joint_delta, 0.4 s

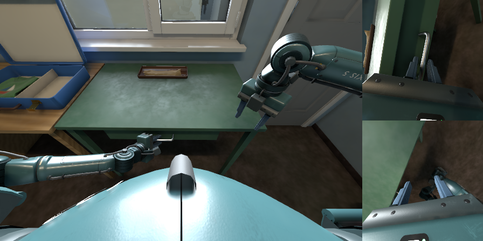R joints 92 58 -85 122 -85 95 -67, 381 -219 887, 0 1 -100, -76 -65 0, 60. L joints 44 50 -94 114 -19 -41 11, 438 110 669, 73 -41 -54, -59 1 -81, 24. Torso joints 284. Base. Head 0 50. Camera 107 0 1208, 65 0 -76, 0 -100 0

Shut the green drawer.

L496570483599484461501500 B500500500
